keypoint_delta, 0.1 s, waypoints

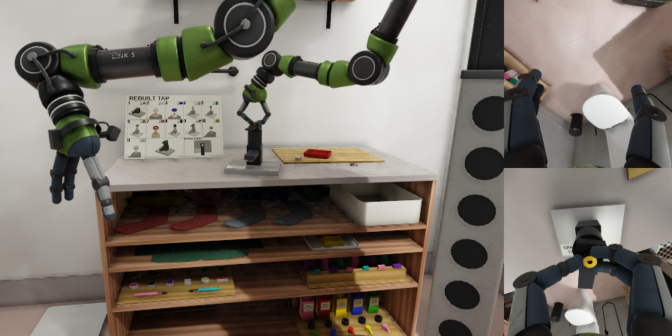R 11 172 1347, 0 100 0, 99 0 -14, 9, tips 0 -14 129, 12 12 131, -12 13 131. L -293 215 595, 0 100 0, 81 0 -58, 126, tips 0 75 145, 12 -74 147, -12 -74 147. Base. Camera 344, 0 24 97, 100 -1 0

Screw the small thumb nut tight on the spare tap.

R499500499505499507493499498t500501500i500499500m500499500 L500500500 B500500500
